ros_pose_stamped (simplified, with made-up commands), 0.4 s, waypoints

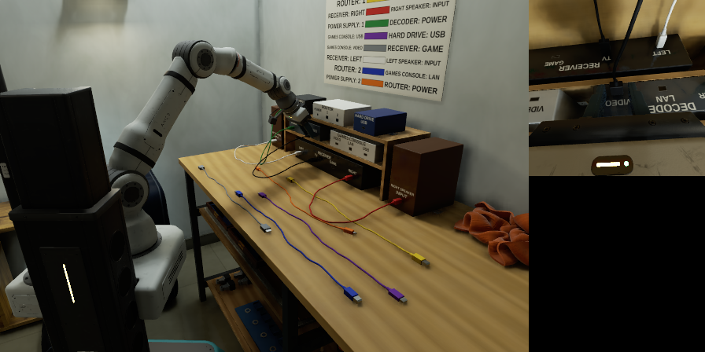R 605 -510 141, 29 -51 -81, 87 48 1, 34. Base. Camera -763 -423 491, 93 6 -36, 5 -100 -3
pose: {position: {x: 0.6054, y: -0.5098, z: 0.1405}, orientation: {x: 0.484, y: 0.819, z: -0.154, w: 0.266}}
gripper: {position: 0.0337}
base: {forward: 0.0000, left: 0.0000, turn_left: 0.000}

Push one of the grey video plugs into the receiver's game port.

pose: {position: {x: 0.5822, y: -0.4580, z: 0.1872}, orientation: {x: 0.410, y: 0.859, z: -0.131, w: 0.279}}
gripper: {position: 0.0408}
